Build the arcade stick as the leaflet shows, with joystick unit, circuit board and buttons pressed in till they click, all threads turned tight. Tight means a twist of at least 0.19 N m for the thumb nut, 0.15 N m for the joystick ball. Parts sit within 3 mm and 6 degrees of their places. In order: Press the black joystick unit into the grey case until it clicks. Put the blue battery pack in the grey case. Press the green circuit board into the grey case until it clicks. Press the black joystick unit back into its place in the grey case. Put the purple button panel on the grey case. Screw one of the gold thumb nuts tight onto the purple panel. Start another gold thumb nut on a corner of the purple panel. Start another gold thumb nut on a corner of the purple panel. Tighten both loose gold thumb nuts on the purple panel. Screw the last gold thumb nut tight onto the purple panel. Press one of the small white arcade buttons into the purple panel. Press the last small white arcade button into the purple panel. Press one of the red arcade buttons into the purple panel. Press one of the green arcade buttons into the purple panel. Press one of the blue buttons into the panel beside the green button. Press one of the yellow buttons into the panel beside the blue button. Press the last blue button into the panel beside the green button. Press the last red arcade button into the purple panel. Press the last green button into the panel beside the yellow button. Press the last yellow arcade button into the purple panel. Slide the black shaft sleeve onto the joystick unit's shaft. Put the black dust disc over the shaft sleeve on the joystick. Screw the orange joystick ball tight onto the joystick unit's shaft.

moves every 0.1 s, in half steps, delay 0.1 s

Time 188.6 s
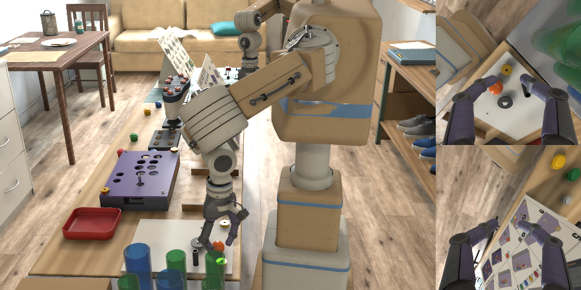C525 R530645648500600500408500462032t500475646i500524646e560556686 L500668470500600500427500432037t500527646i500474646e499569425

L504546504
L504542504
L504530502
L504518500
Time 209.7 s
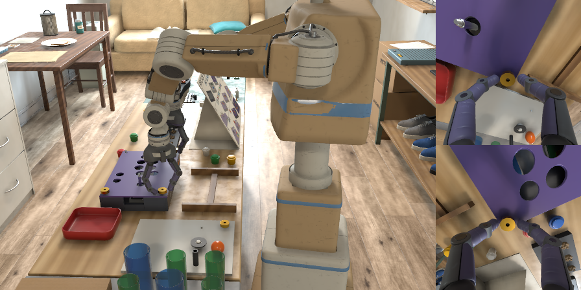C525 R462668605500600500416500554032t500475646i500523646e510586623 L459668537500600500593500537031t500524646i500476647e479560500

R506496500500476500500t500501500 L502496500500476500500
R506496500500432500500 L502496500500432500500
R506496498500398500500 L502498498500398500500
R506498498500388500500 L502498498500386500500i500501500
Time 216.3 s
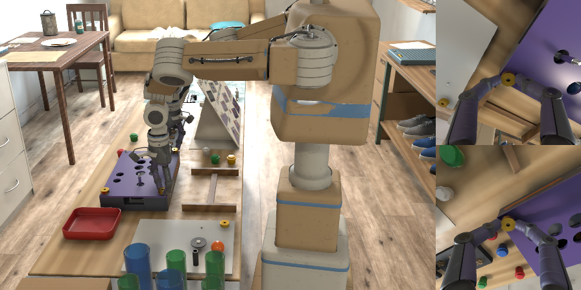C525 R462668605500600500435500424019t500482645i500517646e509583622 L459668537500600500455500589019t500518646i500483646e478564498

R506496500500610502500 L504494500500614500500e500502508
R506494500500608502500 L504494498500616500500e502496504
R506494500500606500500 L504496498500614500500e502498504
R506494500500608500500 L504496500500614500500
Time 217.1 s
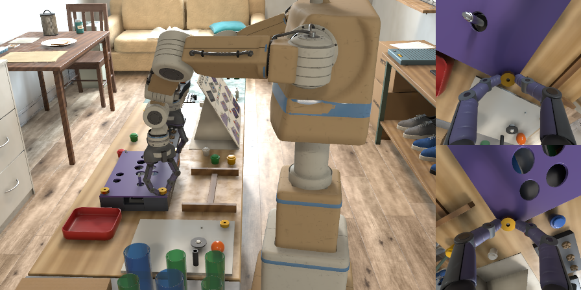C525 R462668605500600500420500560019t500481646i500517646e510586622 L459668537500600500590500543019t500517645i500482647e479561500

hold
R506494500500500500500
hold
Rt500506498i500490497 Lt500494498i500510497
Rt500501500i500499500 Lt500499500i500501500
Rt500498500i500502500 Lt500502500i500498500
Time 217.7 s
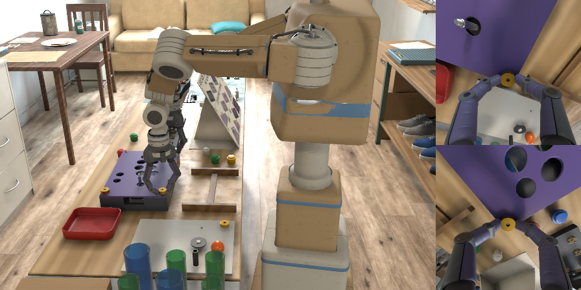C525 R462668605500600500424500564020t500481646i500517646e510586623 L459668537500600500593500538020t500518646i500482647e479560500

Rt500496500i500504500 Lt500504500i500496500
Rt500496499i500504499 Lt500506500i500495499
Rt500497500
Ri500503500 Lt500503500
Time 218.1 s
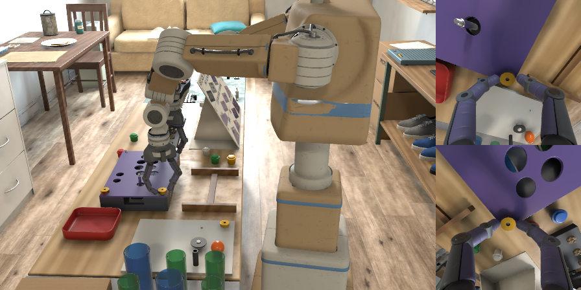C525 R462668605500600500424500564029t500476645i500522646e510586623 L459668537500600500593500538031t500524646i500476647e479560500

R504496498 Li500499500
R504496498500476500500t500499500 L502498500500476500500t500501500
R506496500500436500500i500501500 L502498500500432500500
R506496500500406500500 L502498498500400500500
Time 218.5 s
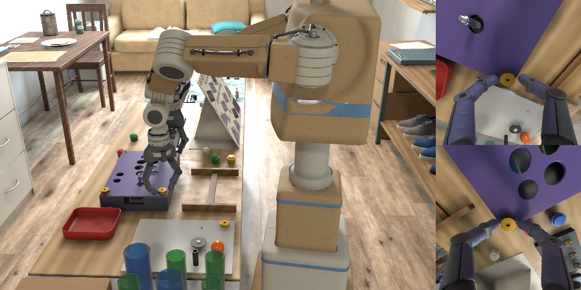C525 R462668605500600500416500554031t500476646i500523646e510586622 L459668538500600500587500549033t500525646i500475647e479561500

R506496500500396500500i500501500 L502496498500388500500
R506496498500394500500 L504496498500386502500
R506496500500392500500 L504498498500386502500
R504496500500394500500 L504498498500388500500
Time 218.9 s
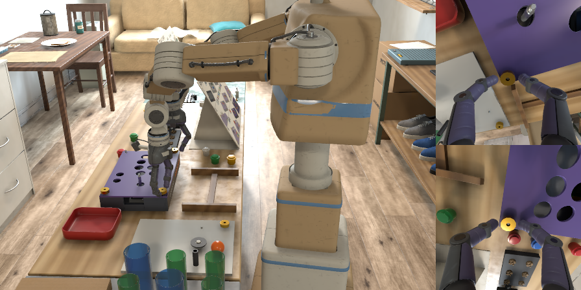C525 R462668605500600500401500483033t500475646i500524646e510584622 L459668537500600500525500597033t500525646i500475647e478565497

R506496500500392500500 L502498498500386500500
R506496498500394500500 L502498498500386500500
R506496500500392500500 L504498500500386500500
R506496498500394500500 L504496500500388500500
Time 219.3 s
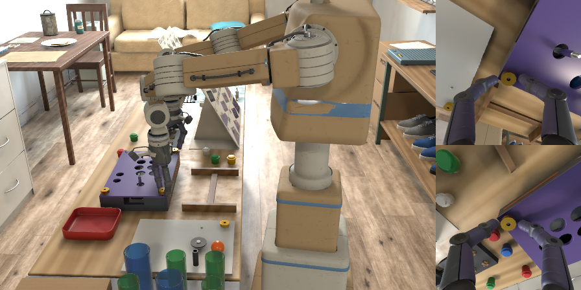C525 R462668605500600500442500419033t500475646i500524646e509583622 L459668537500600500446500584033t500525646i500475647e478571495

R506496500500392500500 L504496498500386500500
R506496500500392500500 L502498498500384500500
R506496500500394500500 L502498498500388500500e504514504
R506496498500394500500 L504498498500388500500
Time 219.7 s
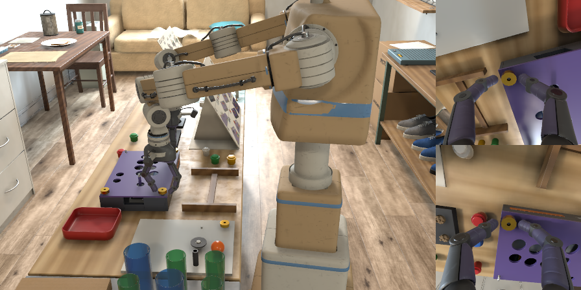C525 R462668605500600500516500401033t500475646i500524646e509581622 L459668537500600500402500517033t500525646i500475647e479576493

R506496500500394500500 L504496500500386500500e502502506
R506496500500394500500 L504496498500388500500
R506496500500392500500 L502496500500386500500e499498510
R506496498500392500500 L504498498500384500500e500496508
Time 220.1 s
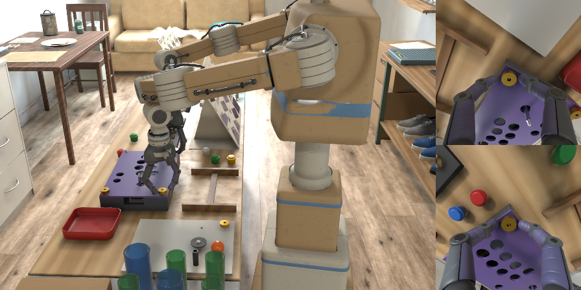C525 R462668605500600500580500440033t500475646i500524646e508579623 L459668537500600500420500440033t500525646i500475647e479577493

R506496500500392500500 L502496500500386500500
R506496500500394500500 L502496498500388500500e502502506
R504496500500394500500 L504498498500386500500e500494508
R504496498500394500500 L504496500500386500500
